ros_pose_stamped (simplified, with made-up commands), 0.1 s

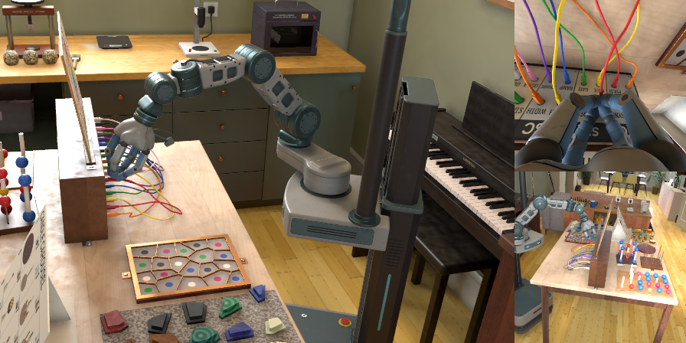R 617 276 144, 39 27 -88, 12 93 33, 0, tips 0 -10 159, 13 0 159, 0 6 156, -10 0 158. Base. Camera 37 1670 925, 12 -88 -45, -98 -17 7
pose: {position: {x: 0.6166, y: 0.2761, z: 0.1440}, orientation: {x: 0.092, y: 0.965, z: 0.155, w: 0.190}}
gripper: {position: 0.0000}
thumb: {thumb_x: 0.0000, thumb_y: -0.0097, thumb_z: 0.1590}
index: {index_x: 0.0127, index_y: 0.0000, index_z: 0.1585}
middle: {middle_x: 0.0000, middle_y: 0.0060, middle_z: 0.1563}
ring: {ring_x: -0.0104, ring_y: 0.0000, ring_z: 0.1583}
base: {forward: 0.0000, left: 0.0000, turn_left: 0.000}

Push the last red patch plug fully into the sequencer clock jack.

pose: {position: {x: 0.6157, y: 0.2759, z: 0.1440}, orientation: {x: 0.093, y: 0.964, z: 0.158, w: 0.193}}
thumb: {thumb_x: 0.0000, thumb_y: 0.0172, thumb_z: 0.1410}
index: {index_x: -0.0242, index_y: 0.0000, index_z: 0.1315}
middle: {middle_x: 0.0000, middle_y: -0.0256, middle_z: 0.1316}
ring: {ring_x: 0.0255, ring_y: 0.0000, ring_z: 0.1304}
